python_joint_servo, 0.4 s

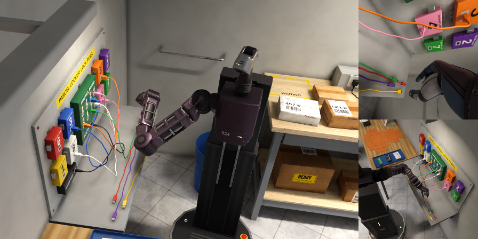R joints 48 34 117 134 -40 -67 -75, -115 -497 1023, -55 12 -83, -30 -95 6, 13, tips 13 22 105, 13 57 105, 6 36 62, -9 34 56, -18 33 50. Torso joints 742. Base. Camera 1429 54 2152, -79 -18 -59, -28 96 8
arm.servo_j([0.835, 0.601, 2.038, 2.342, -0.698, -1.177, -1.301])
arm.gripper.move(0.013)
arm.move_thumb(0.013, 0.022, 0.105)
arm.move_index(0.013, 0.057, 0.105)
arm.move_middle(0.006, 0.036, 0.062)
arm.move_ring(-0.009, 0.034, 0.056)
arm.move_little(-0.018, 0.033, 0.050)
torso.move(0.742)
base.move(0.000, 0.000, 0.000)

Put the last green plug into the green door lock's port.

arm.servo_j([0.566, 0.552, 2.286, 2.233, -0.417, -1.198, -1.568])
arm.gripper.move(0.012)
arm.move_middle(0.005, 0.036, 0.062)
arm.move_ring(-0.009, 0.034, 0.055)
